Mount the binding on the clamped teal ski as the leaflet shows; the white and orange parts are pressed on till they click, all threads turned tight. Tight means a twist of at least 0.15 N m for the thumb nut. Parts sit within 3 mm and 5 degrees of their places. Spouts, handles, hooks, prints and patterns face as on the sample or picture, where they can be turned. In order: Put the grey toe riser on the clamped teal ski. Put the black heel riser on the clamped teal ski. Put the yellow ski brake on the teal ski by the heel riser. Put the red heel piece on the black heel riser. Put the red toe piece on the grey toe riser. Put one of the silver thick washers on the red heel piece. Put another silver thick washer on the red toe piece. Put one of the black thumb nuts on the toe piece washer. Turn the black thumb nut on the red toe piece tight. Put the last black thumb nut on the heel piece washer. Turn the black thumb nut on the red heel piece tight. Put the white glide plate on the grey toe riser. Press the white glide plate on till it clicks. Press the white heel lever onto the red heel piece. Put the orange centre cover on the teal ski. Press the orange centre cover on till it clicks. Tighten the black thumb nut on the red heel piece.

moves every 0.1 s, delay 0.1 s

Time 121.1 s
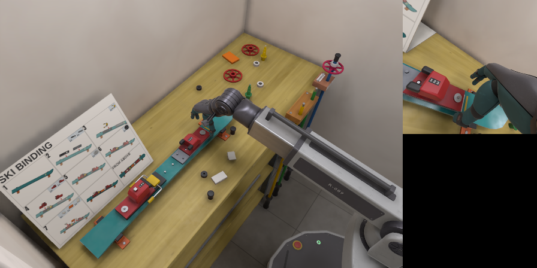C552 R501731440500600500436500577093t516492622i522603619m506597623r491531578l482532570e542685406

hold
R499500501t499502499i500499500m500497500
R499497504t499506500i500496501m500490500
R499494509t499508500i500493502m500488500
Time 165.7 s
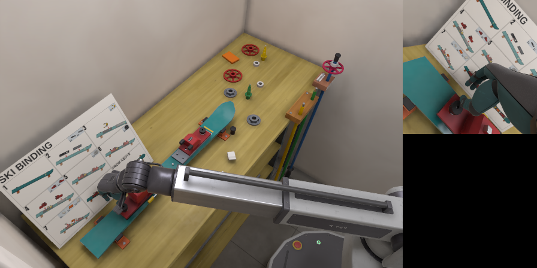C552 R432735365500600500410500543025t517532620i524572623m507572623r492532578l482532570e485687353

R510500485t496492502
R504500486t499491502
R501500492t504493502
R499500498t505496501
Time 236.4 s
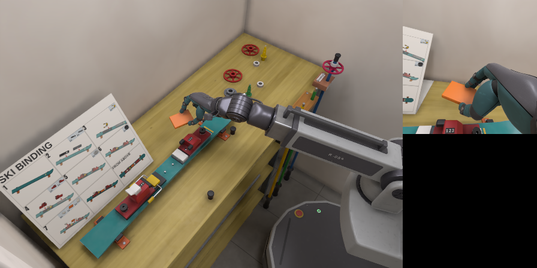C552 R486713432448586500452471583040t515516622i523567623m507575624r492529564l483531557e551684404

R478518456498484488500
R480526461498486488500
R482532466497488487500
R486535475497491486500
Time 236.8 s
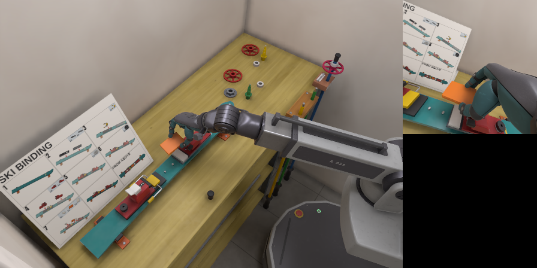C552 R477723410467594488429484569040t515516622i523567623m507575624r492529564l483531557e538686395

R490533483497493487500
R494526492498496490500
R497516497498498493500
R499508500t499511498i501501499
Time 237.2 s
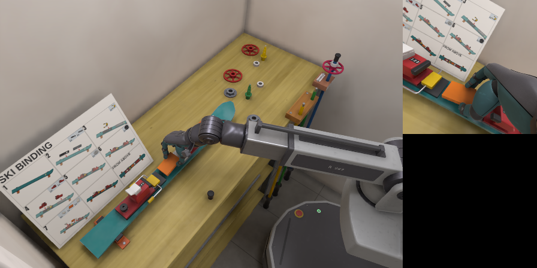C552 R474735403483597483422497563040t515516622i523567623m507575624r492529564l483531557e531690393

Rt498509499i501503500m499490498
hold
Ri500502500m500490497
Rt500509498
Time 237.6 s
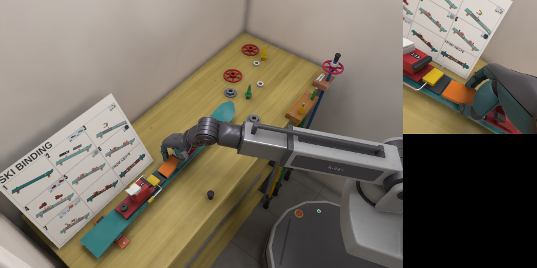C552 R474737403486597482422501562041t514516622i524569623m506575624r492529564l483531557e529691394

hold
hold
R500500502
Rt500510498i500499500
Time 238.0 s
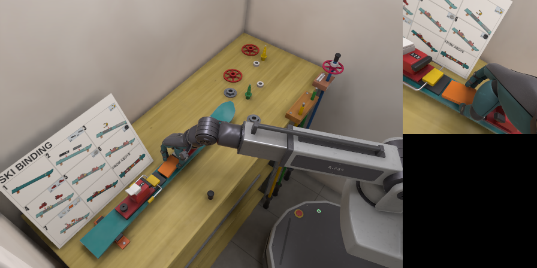C552 R474737403486597482422501562041t514516622i524570622m507575624r492529564l483531557e529691394

Rt501512498i500498500m499489497
Rt501513498i500497500m499488497
Rt500511498i500499500m500489497
Rt500509499i500501500m500490497
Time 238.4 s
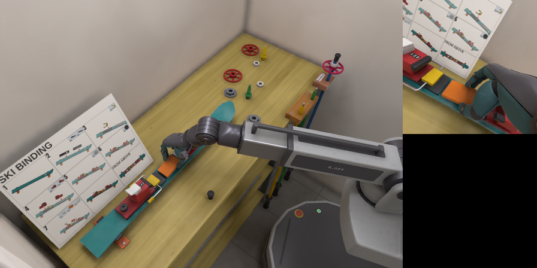C552 R474737403486597482422500562040t515516622i524568623m506575624r492529564l483531557e529691394

hold
hold
hold
R500500501499500501500t499508499m500492498
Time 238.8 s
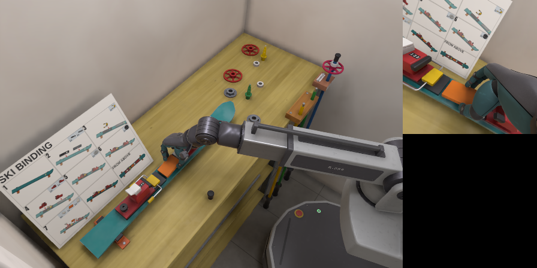C552 R474737403486597482422500562041t515516622i524569622m506574623r492529564l483531557e529691394

R500501502498500503500i500501500m500493498
R501502503496500505500t499507499i500502500m500492498r499500499l501500502
R501502503494500508500
R501502502493499509500i500501500r499500500
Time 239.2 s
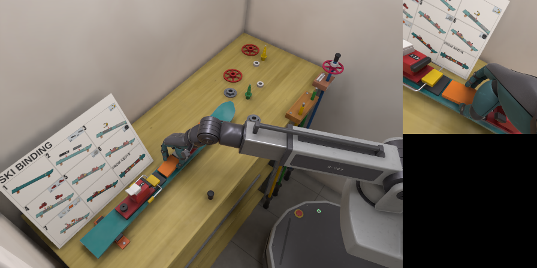C552 R474737404481595478422499562042t514515622i524570622m506575623r492529564l483531557e533693396

R501503502494499509500i500499500
R501503502495500507500t500508499r500500499l500500501
R500501502496500504500t500509499r500500498
hold
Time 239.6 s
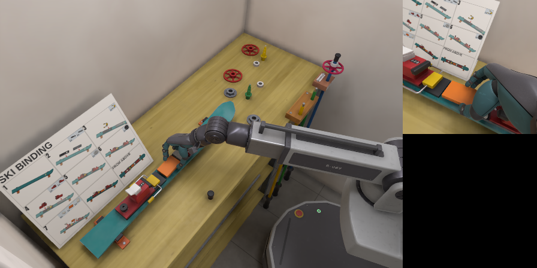C552 R474738404470591470422495562042t514515622i524570622m506575623r492529565l483531557e537697399

R500500501l501500500
hold
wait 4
R500501501
R499502501501501499500
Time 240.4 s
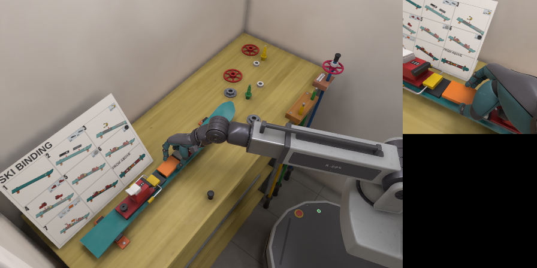C552 R474738404469590469422495562041t514515622i524569622m506575623r492529565l483531557e537697400

R499503500503501498500
R499504500503500498500
R499504500503500498500
R499504500503500497500
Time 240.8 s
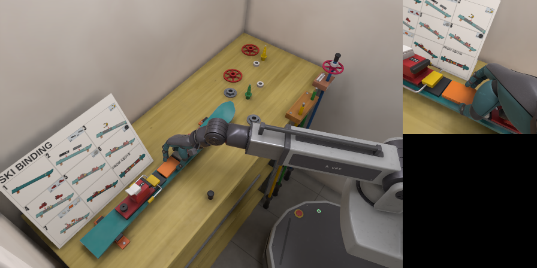C552 R473740404472592473422494562042t514515622i524569622m506575623r492529564l483531557e536697398

R499504500503500497500
R499504501502500498500
R499504501501500499500
R499500501500500500500
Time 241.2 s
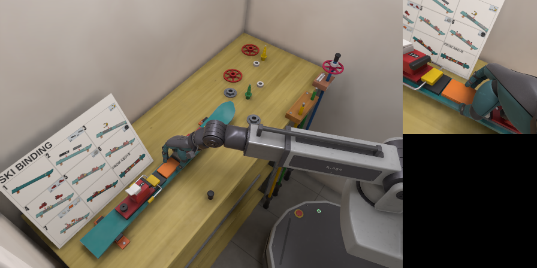C552 R473741403475594476422494562041t515515622i524569622m506575623r492529564l483531557e535698396

hold
hold
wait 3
R500501501501500499500t500505499m500495499
Rt500501500m500499500r500500499
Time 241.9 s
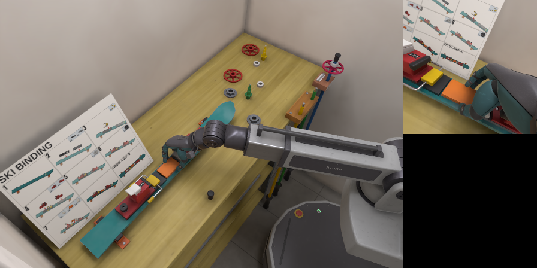C552 R473740403474594476422494562041t514515622i524569622m506574623r492529564l483531557e535697397

Rt500499500m500501500r500500501l501500500
Ri500501500r499500500l499500500
Rt500499500i500502500m500501500r500500499l499500500
Rt500499500m500501500r500500499l501500500
Rt500495500i500506501m500504500l501500500
R499500501t500494500i500515501m500508500r500501506l500500506
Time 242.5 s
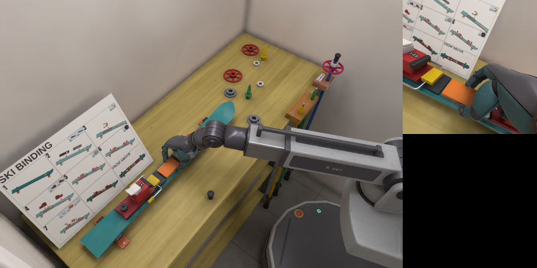C552 R473740403475594477422494562045t515513622i524570622m506577624r492529564l483531557e535697396

Ri500519500m500508499r499501507l500500505
Rt500499500i499515499r499501505l500501509
Rt500501500i500504500r499501503l500501504
R500499500i500498500r500501503
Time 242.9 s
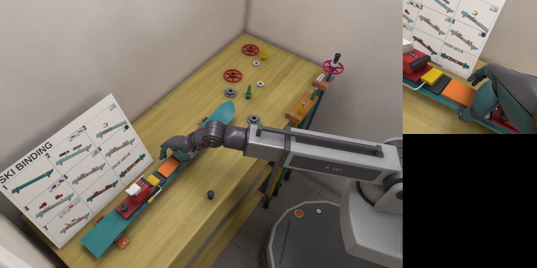C552 R473741404475594477422494562064t515508622i524589623m506585623r491530572l482531564e534697396

Rr500501503l500501502
Ri500498500r500501503l500501503
Rr500501504l500501505
Rl500501502
Rl500500502
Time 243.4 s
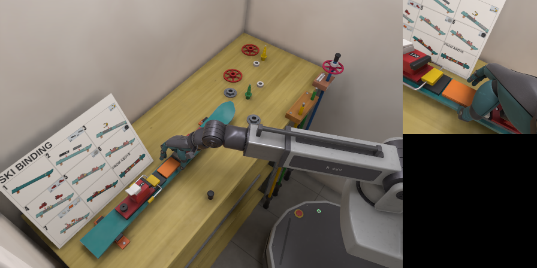C552 R473740403475594477422494562061t515509622i524586623m506586623r491531577l482532568e534697396

R500499501l500500502
R500497501
R500494501
R499492501l500500501
R498494501501500500500
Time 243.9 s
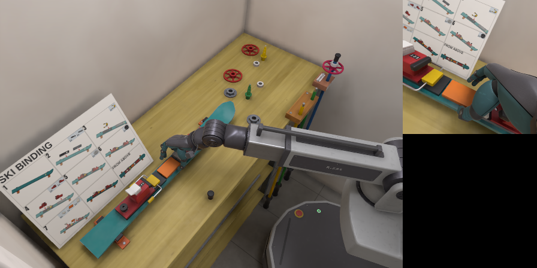C552 R473739403475594477422495562061t515509622i524586623m506586623r492532578l482532570e534696396

R497495501503500500500
R495495501506501499500
R492494501509501499500
R490493502512501498500
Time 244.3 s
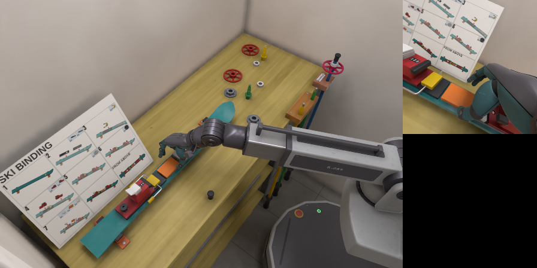C552 R472736404476595482422492562061t515509622i524586623m506586623r492532578l482532570e533694394

R489494502513502498500
R488496501514502498500
R488498501514502499500
R490500501512501499500
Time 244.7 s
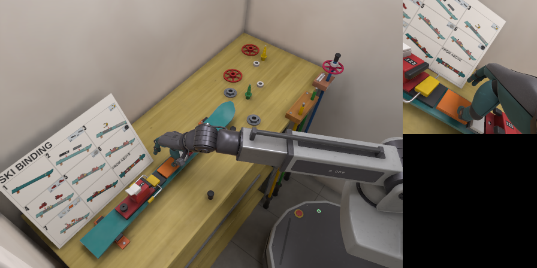C552 R467734405479598503423481561061t515509622i524586623m506586623r492532578l482532570e526693386

R493502501509501499500
R496503501505501499500
R498502501503500500500
R499501501
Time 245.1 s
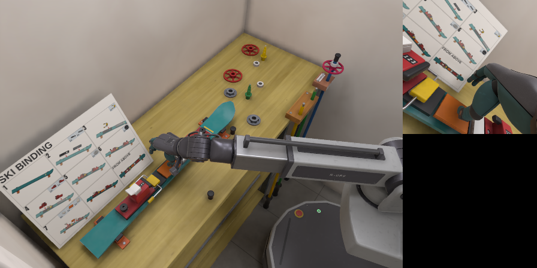C552 R464735405480597515423475559061t515509622i524586623m506586623r492532578l482532570e523695382

R500500501500500500500
R500500501
hold
R500501501
R500503501
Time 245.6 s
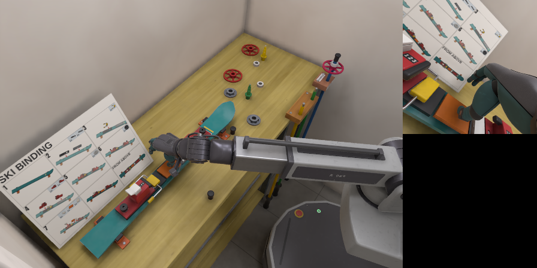C552 R464735405480597516423475559061t515509622i524586623m506586623r492532578l482532570e523695382

R500504501
R500505501
R500506501
R499507501
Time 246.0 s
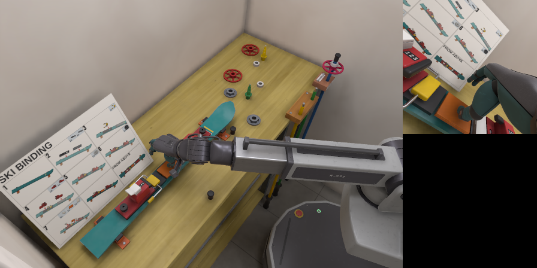C552 R464736405480597516423475559061t515510622i524586623m506586623r492532578l482532570e523696382

R499509502
R499511502t501499500
R498513502
R497514503
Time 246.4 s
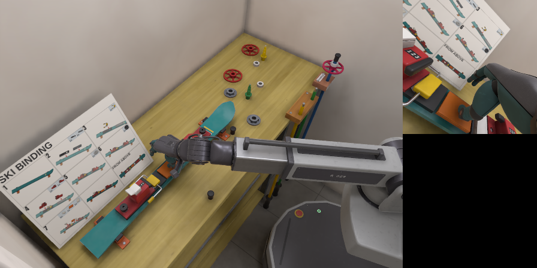C552 R465737404481597514423476559058t514512621i524586623m506586623r492532578l482532570e523696382

R497516503t501496502
R497518503
R498501501500500500500t502494503
hold
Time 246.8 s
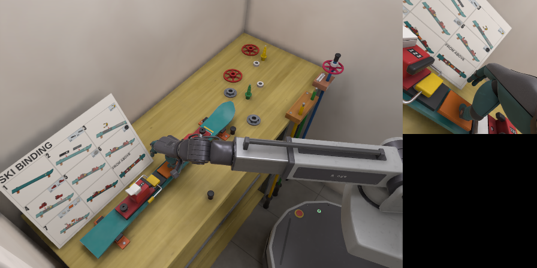C552 R465737404482598513422478559056t514515620i524586623m506586623r492532578l482532570e522696383

Rt502492502
hold
R500504501
hold
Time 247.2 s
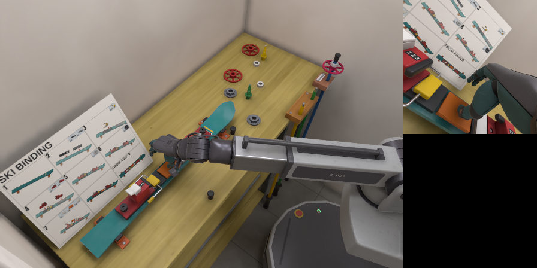C552 R465737404482597513423478559059t515511623i524586623m506586623r492532578l482532570e522695383

Rt502492500i500501500m500501500
R499502501t502487499i500504500m500505500
R499498501t502486499i500504500
R500490500t502486499m500503500
R501482499501499501500t501493499
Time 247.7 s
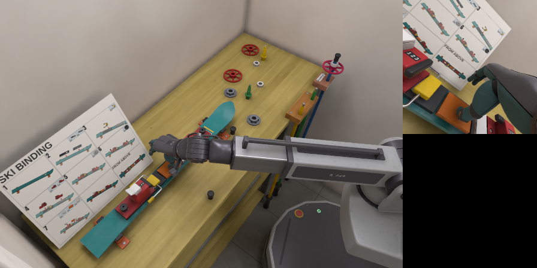C552 R464736404482597514423477559074t516501622i524589623m506590623r492532578l482532570e523694382

R501473496502498502500t499504500
R502466492502497503500t498507500
R503460488502496505500t498507500
R504458486503495506500
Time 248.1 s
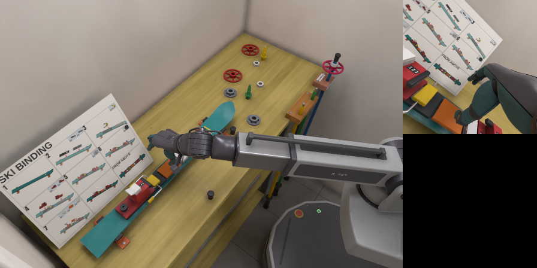C552 R465725402479597515422474556073t516502622i524590623m506590623r492532578l482532570e524687381

R504458485504495506500
R504458484504495505500
R503463486503495505500
R502470489502496505500
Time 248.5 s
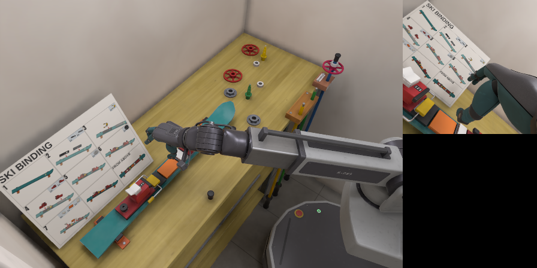C552 R466706395470593519420464549070t515505622i524590623m506590623r492532578l482532570e530675375

R502479493501497503500
R501487496500498502500
R500494499500499501500
hold
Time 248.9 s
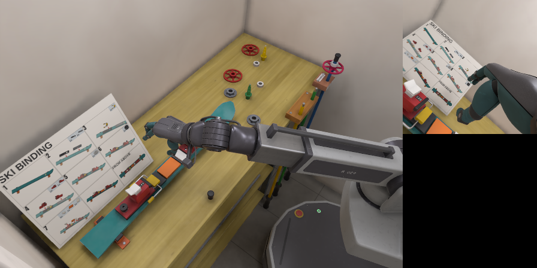C552 R467696391464591519420459544070t515505622i524590623m506590623r492532578l482532570e533668373

hold
R499499500m500499500
R498499498500499499500t500504500i500496500m500495500
R495501492500496497500t500507500i500493500m500492500
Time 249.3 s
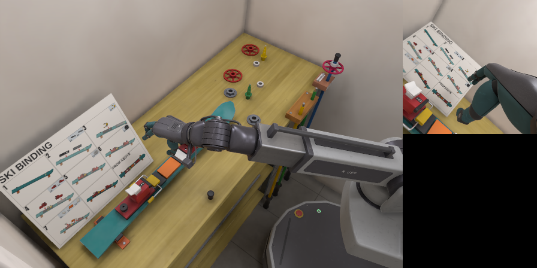C552 R467695390464591519420459544069t515505622i524590623m506590623r492532578l482532570e533668373

R492504486501493495500t500510500i500490500m500489500
R488509480502490493500t500510500i500490500m500489500
R485514475502488491500i500494500m500495500
R483517471503487490500t500505500i500495500m500495500
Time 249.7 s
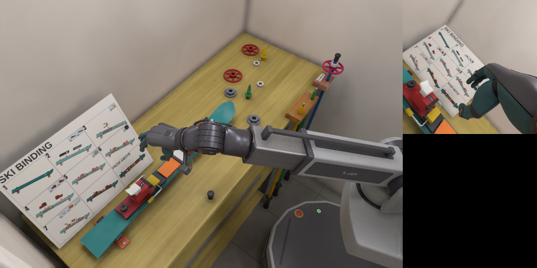C552 R462699381471594517411467531045t515517622i524577623m506576623r492532578l482532570e527667369

R482519470504487490500t500505500i500496500
R481520471504487491500t500498500i500497500r500499499
R481520472504486491500t500495500i500499500r500499500
R481520474505486491500t500499500i500499500
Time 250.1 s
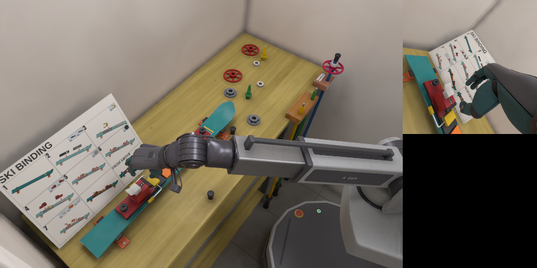C552 R454708368482596519403480510041t515517622i524574623m506574623r492531578l482532570e516670362

R480521476505487492500t500504500
R480521479506487492500i500498500m500498500r500500499
R480521484506486492500t500501500i500499500m500499500
R481523489506486493500t500501500
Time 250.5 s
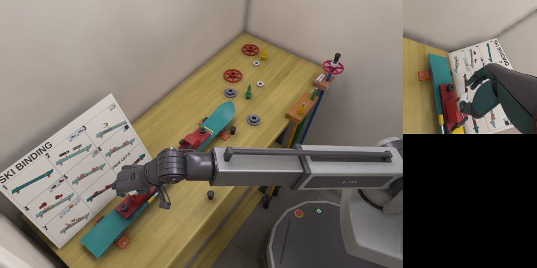C552 R447716359489596525401491491037t515521622i524572623m506573623r492531578l482532570e506673357

R482523493507487494500t500502500i500501500m500501500
R484522497507489495500t500502500
R487519500506491496500
R491515502504493497500
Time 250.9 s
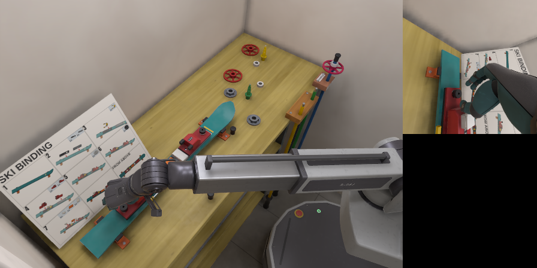C552 R440726357492594533404502473036t515522622i524573623m506573623r492531578l482532570e495679355

R494510503502496498500
R497504502
R500501501
hold
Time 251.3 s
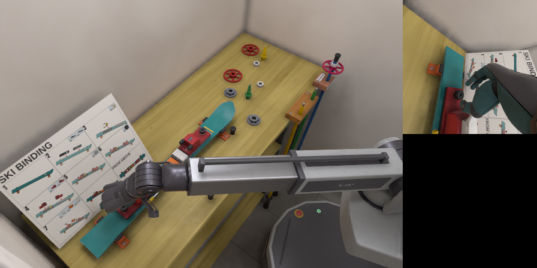C552 R437730357493593535405505468036t515522622i524573623m506573623r492531578l482532570e491683355

hold
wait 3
R500505502t500504500i500497500m500497500
R501511503t500505500i500495500m500495500
R501512503t500505500m500495500
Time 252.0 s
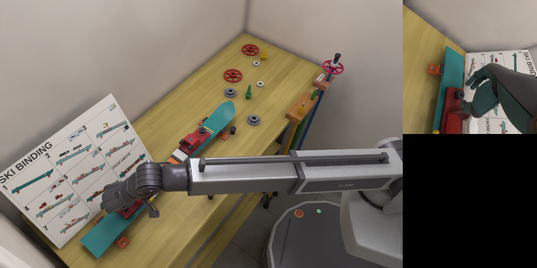C552 R438731357493593535405505468035t515523622i524572623m506573623r492531578l482532570e491684355

R501510502t500505500i500495500m500495500
R500507501t500504500i500495500m500495500
R500505501500499500500t500504500i500495500m500495500
Rt500499500i500495500m500495500
